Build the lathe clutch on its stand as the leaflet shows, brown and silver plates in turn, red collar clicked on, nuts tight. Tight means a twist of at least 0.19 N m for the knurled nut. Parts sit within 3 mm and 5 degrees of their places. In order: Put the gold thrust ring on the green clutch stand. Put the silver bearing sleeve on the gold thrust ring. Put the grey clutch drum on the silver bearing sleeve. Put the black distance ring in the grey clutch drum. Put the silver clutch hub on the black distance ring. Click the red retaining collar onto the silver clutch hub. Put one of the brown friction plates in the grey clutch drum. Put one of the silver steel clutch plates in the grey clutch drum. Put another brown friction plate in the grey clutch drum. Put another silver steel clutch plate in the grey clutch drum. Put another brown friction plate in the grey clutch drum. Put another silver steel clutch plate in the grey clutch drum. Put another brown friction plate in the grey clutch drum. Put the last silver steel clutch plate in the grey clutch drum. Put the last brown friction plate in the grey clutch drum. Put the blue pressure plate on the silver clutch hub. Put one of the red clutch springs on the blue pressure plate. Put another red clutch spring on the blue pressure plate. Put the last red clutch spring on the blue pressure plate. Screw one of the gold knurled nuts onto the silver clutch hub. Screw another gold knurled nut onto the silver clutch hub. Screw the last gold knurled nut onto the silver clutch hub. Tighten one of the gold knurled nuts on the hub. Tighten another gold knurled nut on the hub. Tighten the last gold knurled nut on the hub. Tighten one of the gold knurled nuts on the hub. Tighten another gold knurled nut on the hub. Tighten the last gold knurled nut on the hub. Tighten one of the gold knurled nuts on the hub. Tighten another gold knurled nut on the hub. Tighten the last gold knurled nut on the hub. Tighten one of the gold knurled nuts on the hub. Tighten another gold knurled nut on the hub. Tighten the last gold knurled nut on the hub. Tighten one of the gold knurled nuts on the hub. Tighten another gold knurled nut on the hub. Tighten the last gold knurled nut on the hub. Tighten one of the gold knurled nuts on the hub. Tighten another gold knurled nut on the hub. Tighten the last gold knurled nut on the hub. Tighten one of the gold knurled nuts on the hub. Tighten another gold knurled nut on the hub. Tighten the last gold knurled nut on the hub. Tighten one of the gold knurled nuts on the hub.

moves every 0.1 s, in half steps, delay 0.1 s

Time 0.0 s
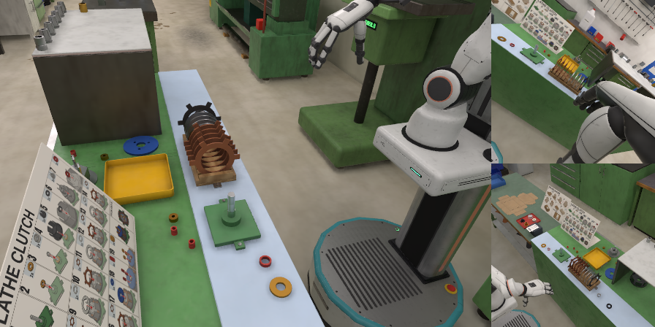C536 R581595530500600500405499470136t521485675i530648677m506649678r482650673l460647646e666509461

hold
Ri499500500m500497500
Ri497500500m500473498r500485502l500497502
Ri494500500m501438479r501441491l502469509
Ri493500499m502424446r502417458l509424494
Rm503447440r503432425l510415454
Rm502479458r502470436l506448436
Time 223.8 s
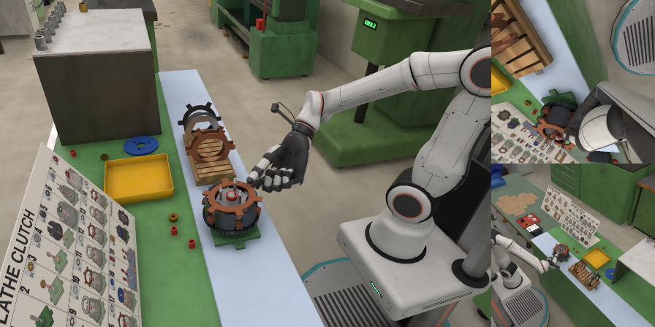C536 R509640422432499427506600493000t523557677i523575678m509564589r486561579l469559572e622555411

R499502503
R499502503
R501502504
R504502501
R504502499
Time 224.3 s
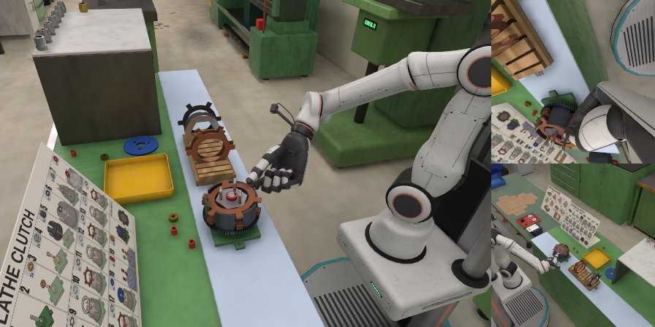C536 R508641423432499427506600493000t523557677i523575678m509564589r486561579l469559572e621555412

R503502497
hold
R500502500t508537483
R499500503500498500500
hold
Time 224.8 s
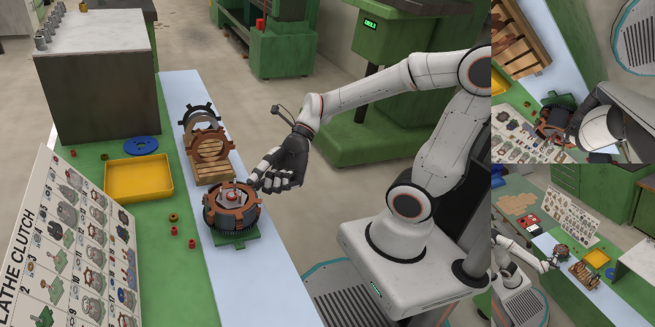C536 R509642422432499427506600493000t523557677i523575678m509564589r486561579l469559572e621555412

R500498500
hold
hold
R501500502t506528489i505474489
R503500503t502510497i501491497
R506498506t500499500i500501500
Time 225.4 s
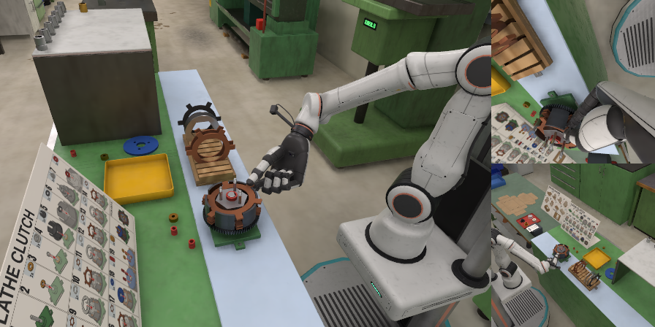C536 R509642423433500426507600493000t523556677i523575679m509564589r486561579l469559572e621555413

R510498509t500499500i500501500
R513498513t500498500i500501500
R513498514t500501499i500498499
R516494516t500498499i500502499
R517492518t499494500i499508499m500498506r500498505l501498503
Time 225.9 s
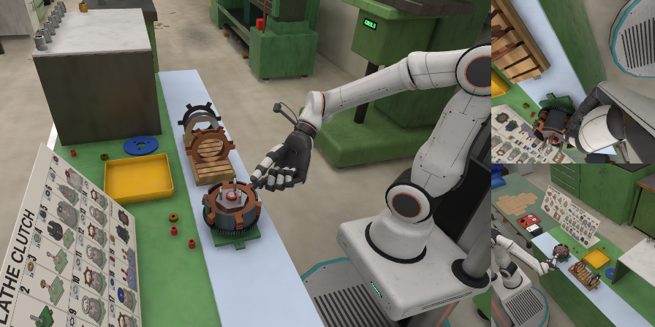C536 R512642426432499426507600493000t523555677i523577678m509564589r486561579l469559572e621555412

R510494511t499495500m500499506l501496505
Ri499505500m500499511r500497509l501498507
Rm500500506r500499506l500499505
Rm499501505r499500505l500500503
R501498502m499500503r500500503l500500502
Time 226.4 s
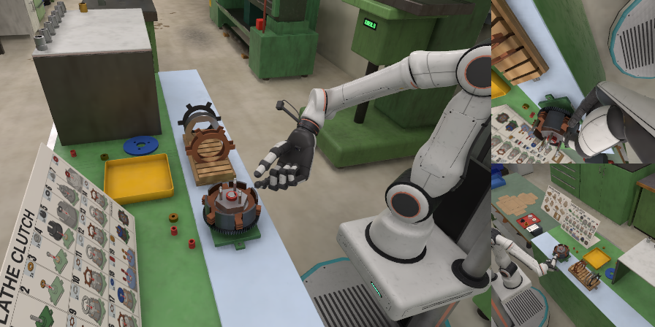C536 R513641427433499426506600493002t522550676i522584678m509562600r486558589l469556580e621555411

R502494506502500499500m500500503r500500503l501500502
R505488513504498499500m500500503r500500503l501500502
R501474527514494497500m500500503r500499502l501500503
R490462539525488498500r500499502
R477450548537482496500m500499501
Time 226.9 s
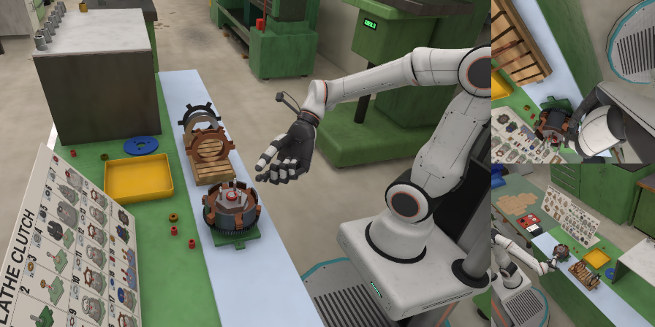C536 R514637432435506424508600501002t522550676i522584678m509562605r486558593l470556584e622555411

R464444555546480493500
R457440559552478492500
R453442559552476492500
R450442558555476494500
R448446558555478494500
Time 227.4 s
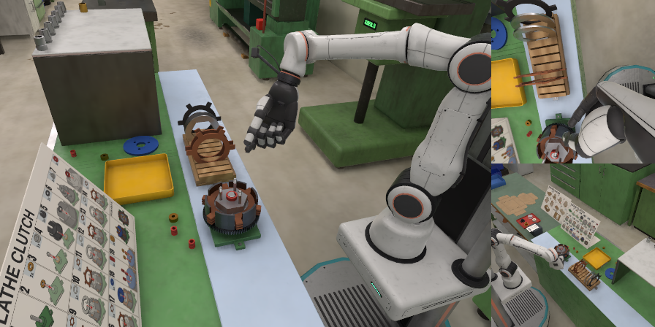C536 R505624448453546424510588547002t522550676i522584678m509562605r486557594l470556584e618555415

R448452558555478494500
R448462556553478494500
R446470557553476494500
R443476560552476492500
R441488561552476492500
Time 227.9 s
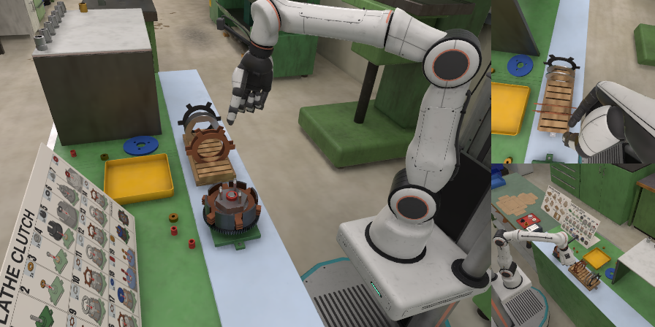C536 R492615465473582449500553585002t522550676i522584678m509562605r486557594l470556584e607555422

R441498563554476492500
R441508563554476492500
R441514563554476492500
R443522562550476491500
R448528556546478493500
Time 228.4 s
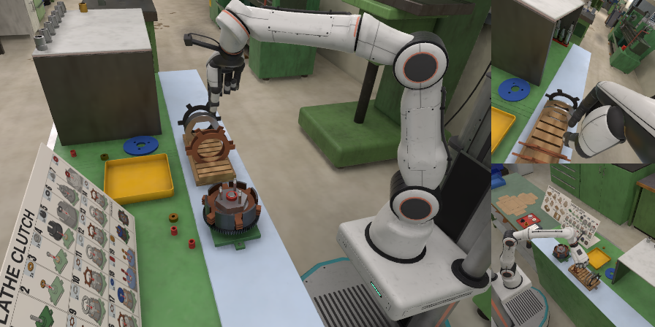C536 R477617486490599490482508598002t522550676i522584678m509562605r486557594l470556584e592558426

R459534546536484494500
R472534529525490498500
R487530517515494499500
R498522507
hold
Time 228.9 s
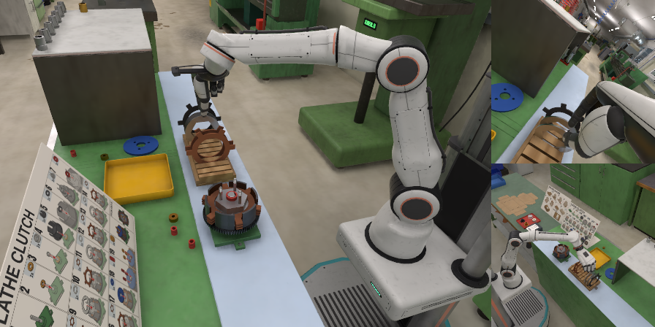C536 R469626497496599513471486595002t522550676i522584678m509562605r486557594l470556585e584561427

R502502499
hold
hold
R502506499t500498500i500501500
R502512499
R500516500
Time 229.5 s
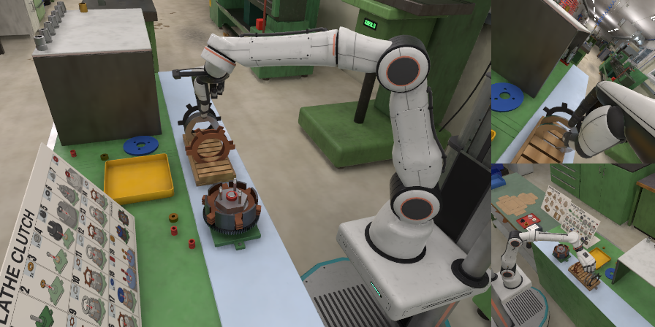C536 R469627497495599514471486595002t522549676i522584678m509562605r486557594l470556585e584561427

R501516502
R501516502
R503514501
R503508501
R501504502t500502500i500499500
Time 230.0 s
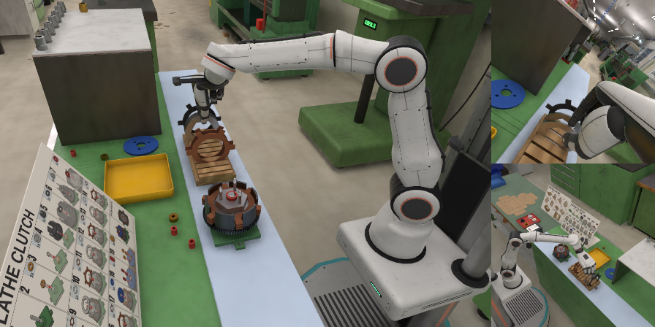C536 R469632497495599514471486595004t522548676i522584678m509562605r486557594l470556585e584561427

R501500502t500504500i500497500
R501498504t500504500
Rt499504500i500497500
Rt499504500i500497500
Ri501497500
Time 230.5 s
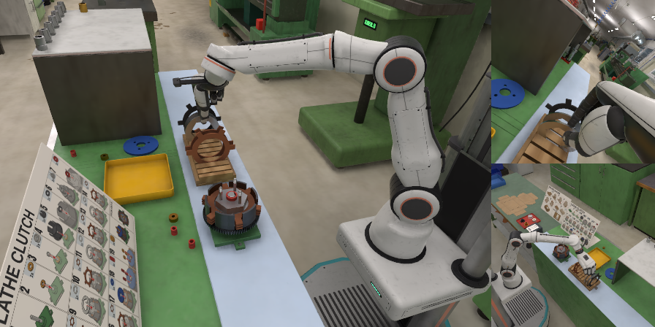C536 R469633498495599514471486595000t522552676i523581678m509562605r486557594l470556585e583561428

Rt500504500i500497500
Rt500504500i500497500
Rt500502500i499501500
Rt501511496i502489496m500500498r500500498l500500499
Rt503523490i505476489m500500495r500500496l500500496
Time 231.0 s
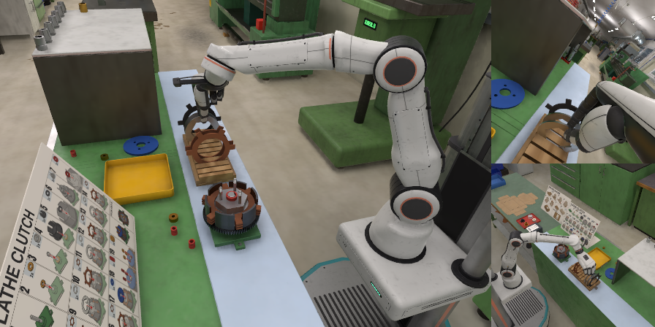C536 R469633498495599514471486595000t521556677i523579678m509562605r486557594l470556585e583561428

Rt504532485i506466484r500500496l501501496
R502496499m500500495r500500496l501501496
Rm500500496r500500496l501501497
Rm500500496r500500496l501501497
Rm500500496r500501496l500501497
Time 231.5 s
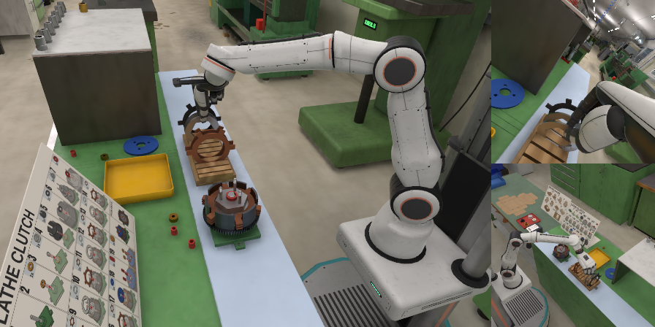C536 R469633498495599514471486595000t522558676i525577677m509562598r486557588l470557579e583561428

Ri504469484m500500496r500501496l500501497
R502492499m500500496r500501496l500501497
R502488499m500500496r499501496l500501497
R502478499
R504466499m500502498r499502498l500501498
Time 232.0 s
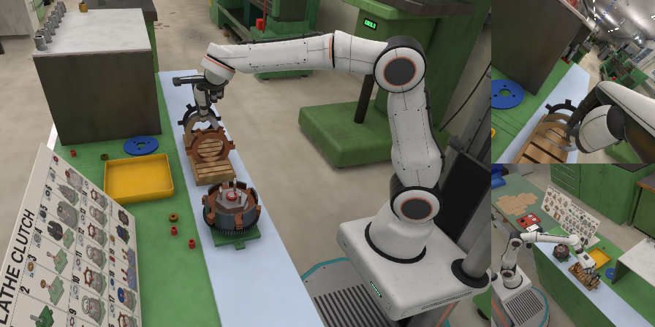C536 R469632498495599514471486595000t522558676i525577677m509562592r486558582l469559574e583561428

R504448499
R502428499
R502414499t504531486m500500499r500502499
R502402499
R504400494497502499500
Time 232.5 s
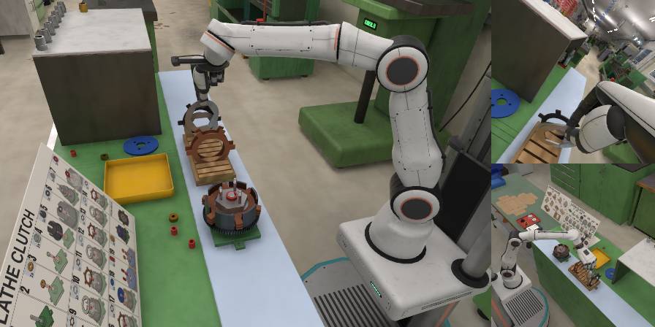C536 R469616498495599514471486595000t521558675i525576677m509564590r486560580l469560572e584561427

R510404486493504498500
R519422474486508496500
R529444460477514495500
R536464445466520495500
R543480434459524493500
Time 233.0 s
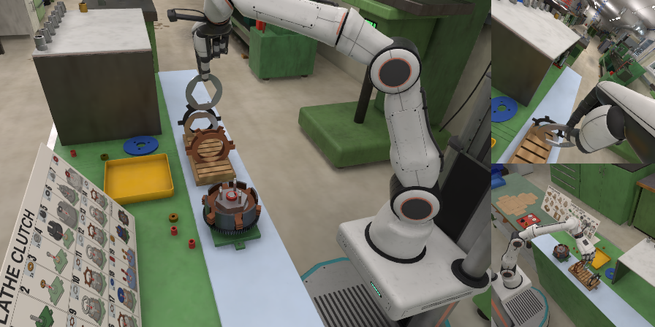C536 R473594492497600503477496597000t521558675i525576677m509564589r486561579l469560572e581562428

R547494429456526494500
R547508427452528495500
R548518424448528497500
R548528424446528497500
R547536427448528501500
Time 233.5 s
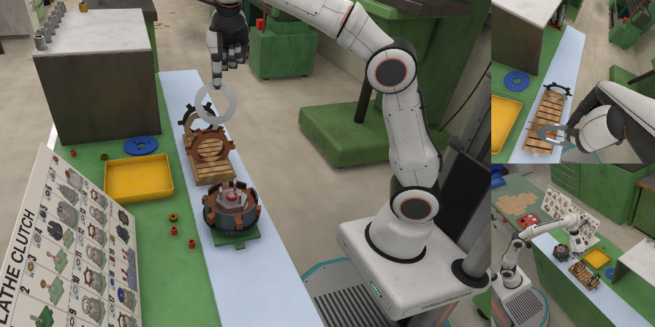C536 R484593470494593463501537593000t521558675i525576677m509564589r486561579l469560572e581562430

R545540427449528505500t506531486i504469485
R543542428449528507500
R541544429453530510500
R541548429456530513500
R541548429457530515500
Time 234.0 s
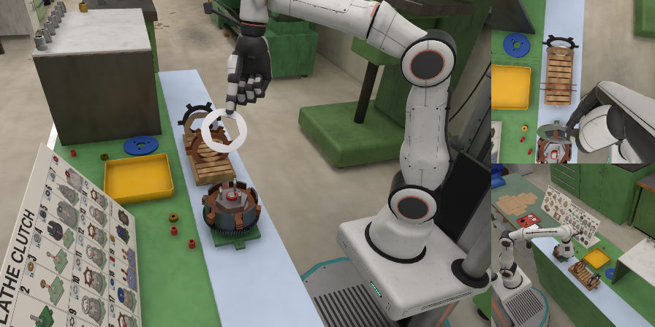C536 R494603448473565429518576563000t521558675i525576677m509564589r486561579l469560572e600556425

R540552427457532515500
R538552427457532515500
R537554430457534511500
R536560433458534506500t507531486
R530558445466526501500
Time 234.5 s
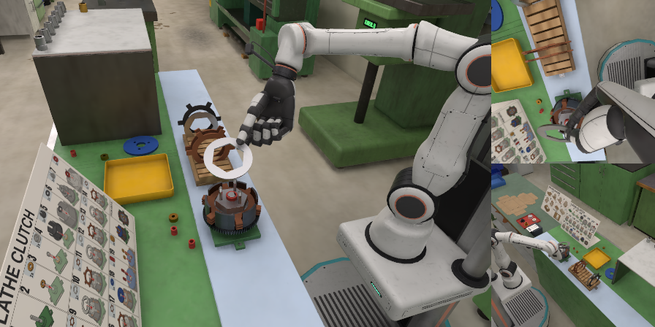C536 R502615428444527422517596521000t521558676i525576677m509564589r486561579l469560572e622555413

R522560459478520497500
R514556474489512493500
R508548487499506492500
R503534497504502492500
R502522499504500492500
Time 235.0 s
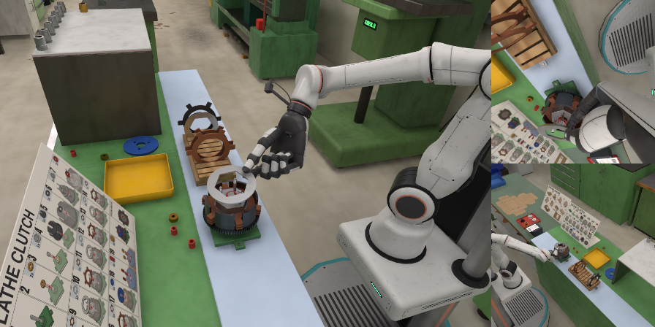C536 R505629418431514429520598501000t521558676i525576677m509564589r486561579l469560572e630556408

R500512500504500494500
R500504500
R500500500500500500500t508532485i504470485
hold
hold
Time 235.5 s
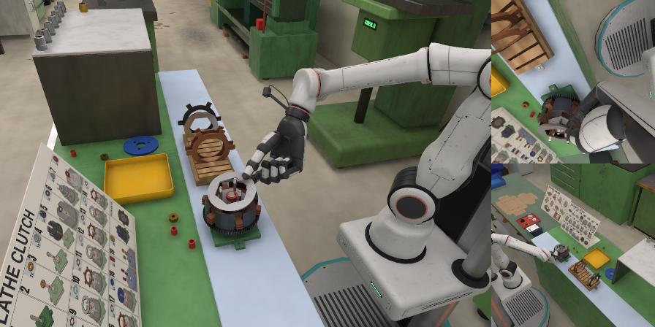C536 R506633418432519429523597503000t521558676i525576677m509564589r486561579l469560572e629556409

hold
hold
R500500500
hold
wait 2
R500502500492502503500
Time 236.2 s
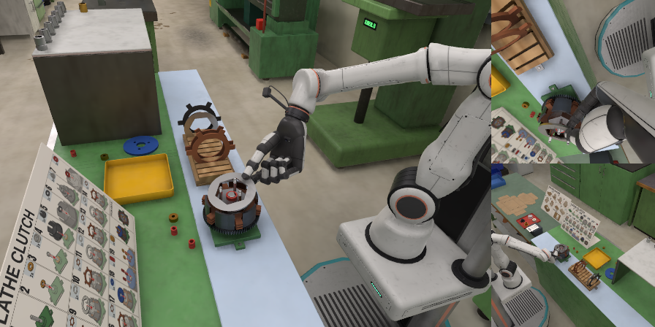C536 R505633418432519429523597503000t521558676i524576677m509564589r486561579l469560572e629556409

R499504498484504503500
hold
hold
R500498500498500501500
hold
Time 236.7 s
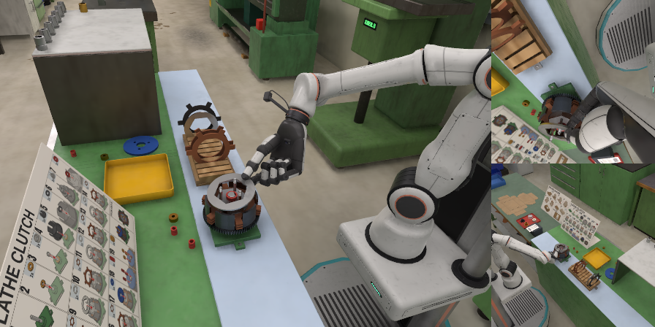C536 R505633418431513429522597496000t521558676i524576677m509564589r486561579l469560572e627556409

R500500500
R500504500499500503500
R500508500
R499508498
R499506498
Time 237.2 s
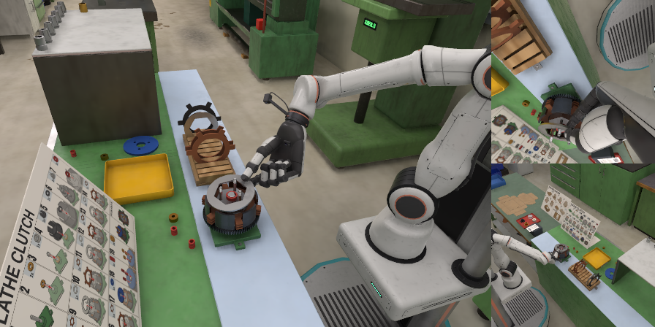C536 R505634418430512429521598495000t521558676i524576677m509564589r486561579l469560572e627556410

R499508498
R499510498
R499510496t509533485i505471486
R501510496
R501514496
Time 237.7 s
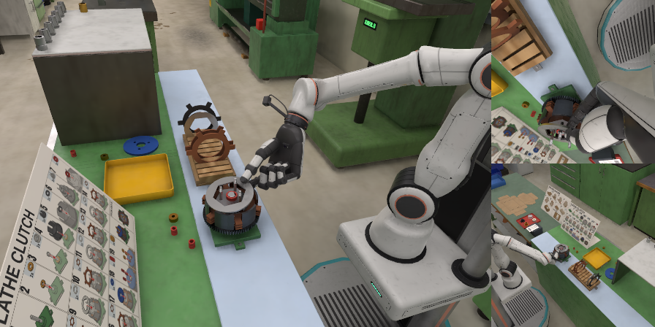C536 R504636418430512429521598495000t521557676i524575677m509564589r486561579l469560572e626555411

R501514497
R504510501
R507506502
hold
R504504501501500497500
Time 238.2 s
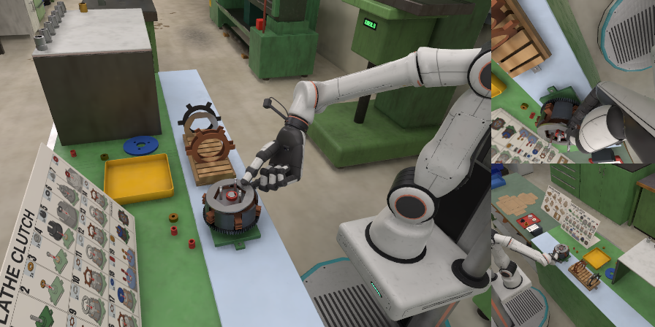C536 R505638418430511429521598495000t521557676i524575677m509564589r486561579l469560572e625555411

R502504499509500489500
R501504497519500481500
R501502497523500479500
R501502497521500480500
R500504500518500483500
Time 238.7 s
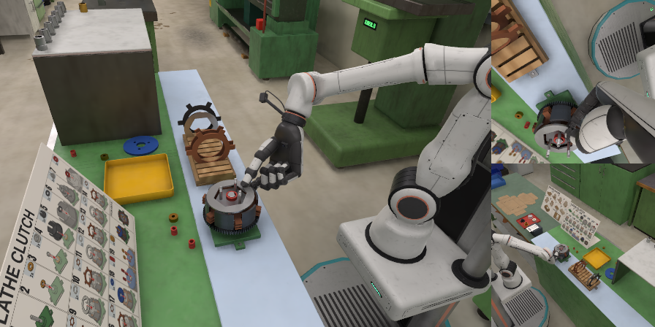C536 R505639418433529432533594508000t521558675i523576677m509564589r486561579l469560572e627556411

R500504500514500487500
R502504499507500491500
hold
R503506501501498497500
hold
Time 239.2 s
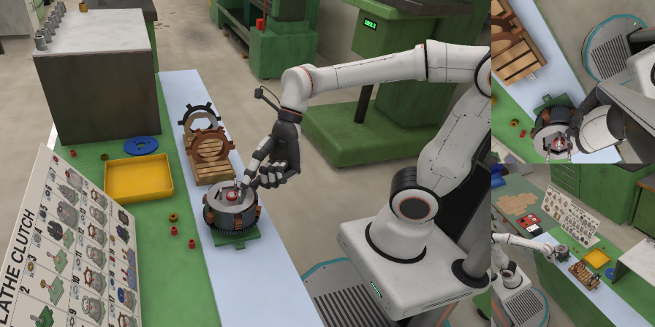C536 R505639418435540435540590515000t521559675i523577678m509564589r486561579l469560572e628556412

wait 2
Rt508524490i504477490
R503504501t503508497i501492497
R503502501t500499500i500501500
Rt500499500
R503500501t501499500i500502500
R505500502t501499500i500503500
